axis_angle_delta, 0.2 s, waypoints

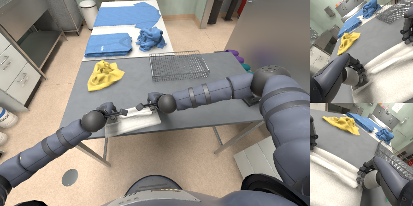R 511 -27 861, 7 14 -99, 98 15 9, 6, tips 15 36 124, 21 58 126, 4 58 126, -13 58 121, -28 60 109. L 475 159 861, 10 -11 -99, -99 -15 -9, 7, tips 15 -36 124, 21 -57 125, 4 -58 125, -12 -58 122, -28 -60 109. Base. Head -6 54. Camera 123 -7 1441, 58 -6 -81, -10 -99 0

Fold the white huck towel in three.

right position: 0.0 0.0 -0.2; rotation: -0.78 -0.62 0.00 0.7; gripper: 0.7; thumb: 0.0 0.0 0.0; index: 0.0 0.0 -0.1; little: 0.0 0.0 0.0
left position: -0.1 0.0 0.0; rotation: -0.08 -0.70 0.71 0.7; gripper: 0.7; thumb: 0.0 0.0 0.0; index: 0.0 0.0 0.0; middle: 0.0 0.0 -0.1; ring: 0.0 0.0 0.0; little: 0.0 0.0 0.0
base: 0.0 0.0 0.0
head: -0.2 0.0
